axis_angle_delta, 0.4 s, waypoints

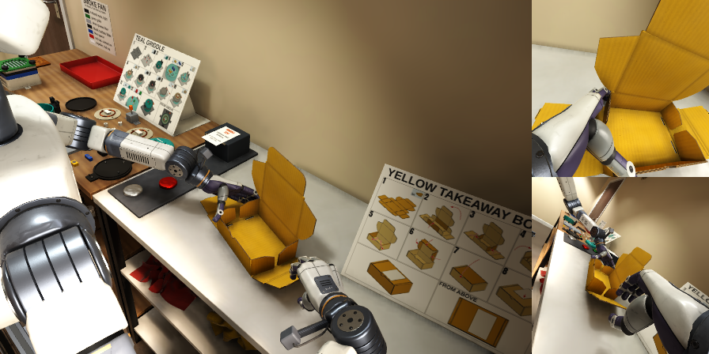R 464 -250 918, 17 48 -86, 29 81 51, 36, tips 15 21 124, 21 72 125, 4 72 125, -12 73 122, -27 74 110. L 529 67 846, -3 -81 -58, -98 -8 17, 96, tips 15 36 106, 21 -130 107, 4 -131 108, -12 -131 104, -30 -124 85. Base. Camera 72 -609 1575, 50 64 -59, 81 -58 6

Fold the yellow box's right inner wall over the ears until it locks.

right position: 2.9 -2.3 -4.7; rotation: 0.36 -0.11 0.93 12.0; gripper: 3.6; thumb: 0.0 -0.1 0.0; index: 0.0 0.1 0.0; middle: 0.0 0.0 0.0; ring: 0.0 0.0 0.0; little: 0.0 0.0 0.0
left position: 0.1 0.0 -0.6; rotation: 0.17 -0.98 -0.04 0.9; thumb: -0.6 -0.2 0.0; index: 0.0 0.1 0.2; middle: 0.0 0.0 0.0; ring: 0.0 -0.1 0.0; little: 0.0 -0.2 -0.1
base: 0.0 0.0 0.0
